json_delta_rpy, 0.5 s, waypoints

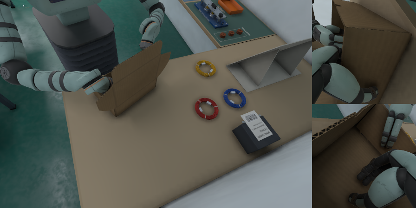R 478 -35 15, 0 0 -100, -9 100 0, 24, tips 12 21 104, 18 57 105, 4 57 105. L 464 113 33, 55 3 -84, -13 99 -5, 24, tips 13 -25 103, 18 -62 105, 4 -60 104. Base. Camera 855 -199 628, -34 38 -86, 61 79 10

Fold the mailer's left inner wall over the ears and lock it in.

{"right": {"position": {"x": -0.4, "y": 0.0, "z": -7.3}, "rotation": {"roll": 0.2, "pitch": 0.1, "yaw": 0.1}, "thumb": {"thumb_x": 1.0, "thumb_y": 1.0, "thumb_z": 0.0}, "index": {"index_x": 0.0, "index_y": 0.9, "index_z": 0.1}, "middle": {"middle_x": 0.0, "middle_y": 1.0, "middle_z": 0.0}}, "left": {"position": {"x": 0.7, "y": 3.7, "z": -0.1}, "rotation": {"roll": -4.8, "pitch": -0.4, "yaw": 0.0}, "grip": 0.06, "thumb": {"thumb_x": 1.1, "thumb_y": -11.8, "thumb_z": -3.3}, "index": {"index_x": -0.6, "index_y": 13.4, "index_z": -2.6}, "middle": {"middle_x": 0.0, "middle_y": 9.0, "middle_z": -1.5}}, "base": {"forward": 0.0, "left": 0.1, "turn_left": 0.0}}
